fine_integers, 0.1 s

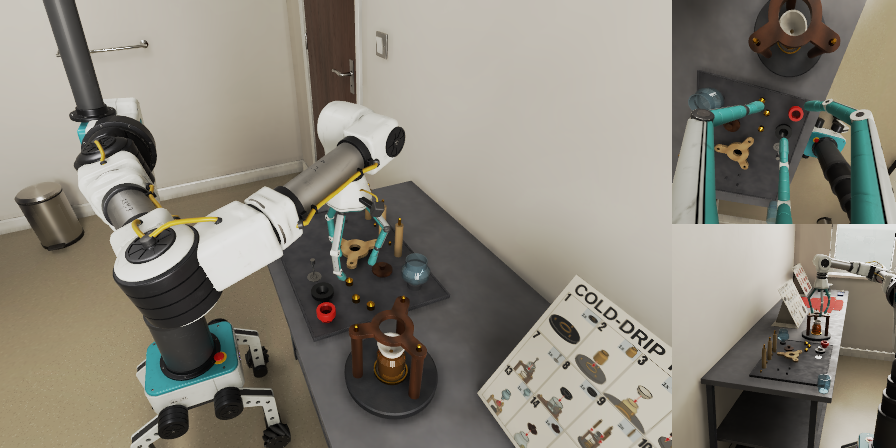R 444 -392 963, 0 0 -100, -97 24 0, 70, tips 0 -41 200, 36 21 200, -36 21 200. Base. Camera 230 -982 1497, 25 78 -57, 94 -34 -5
44446,-39214,96333,19298,-24725,-13,7016,0,-4140,19978,3613,2084,19960,-3586,2056,19990,0,0,0

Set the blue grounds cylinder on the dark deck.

42948,-31670,95602,19309,-24739,-136,7040,0,-4162,19981,3613,2134,19967,-3597,2052,19996,1,-4,0
